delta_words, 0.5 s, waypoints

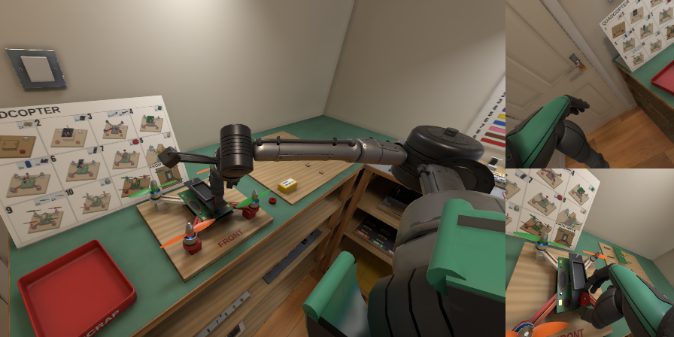R -52 333 397, -3 100 6, -20 -7 98, 30, tips 15 24 124, 23 69 125, 6 70 125, -10 40 66, -21 40 58. L -464 219 -37, -1 100 1, 71 1 -71, 96, tips 15 12 123, 21 -106 124, 4 -106 125, -13 -107 122, -28 -104 102. Base. Head -46 26. Camera 1305, 5 52 85, 100 -10 0

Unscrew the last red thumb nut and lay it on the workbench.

R left 1 down 1 away 1 cw 62 tipright 2 close 1t500500500i500500500m500500500r500500499l500500500 L down 1 tipaway 0 B500500500 E501500
